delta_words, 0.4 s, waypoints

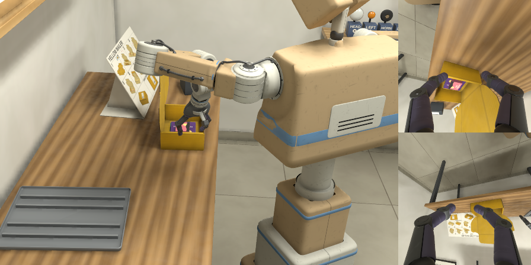R 437 843 1842, -58 77 28, -43 0 -90, 36, tips 0 -26 146, 0 26 147. L 1 904 1627, -15 93 34, -91 0 -41, 66, tips 0 42 146, 0 -41 147. Base. Camera 1048, 2 49 87, 100 -3 0

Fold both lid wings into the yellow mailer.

R right 0 open 1t500500500i500500500 L right 0 open 1t500500500i500500500 B542427613
